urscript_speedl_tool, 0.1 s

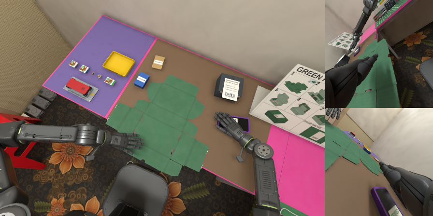R 317 737 140, -25 90 35, -52 -43 73, 25, tips 48 87 62, 23 120 82, 4 128 86, -15 118 86, -34 99 76. L -161 720 54, 4 100 1, -100 4 8, 24, tips 47 -87 62, 23 -120 81, 4 -128 86, -14 -122 82, -33 -103 71. Base. Camera 1556, 2 95 32, 100 -2 0

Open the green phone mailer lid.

speedl(in_tool([0.001, -0.004, 0.037, -0.08, -0.02, -0.01]), a=5) # right
rq_move(176) # right
set_thumb([0.000, 0.000, 0.000]) # right
set_index([0.000, 0.000, 0.000]) # right
set_middle([0.000, 0.000, 0.000]) # right
set_ring([0.000, 0.000, 0.000]) # right
set_little([-0.005, 0.005, -0.010]) # right
speedl(in_tool([0.002, 0.004, 0.109, 0.00, 0.00, 0.00]), a=5) # left
rq_move(177) # left
set_thumb([0.000, 0.000, 0.000]) # left
set_index([0.000, 0.000, 0.000]) # left
set_middle([0.000, 0.000, 0.000]) # left
set_ring([0.000, 0.000, 0.000]) # left
set_little([0.000, 0.000, 0.000]) # left
set_base([0.000, 0.000, 0.00])
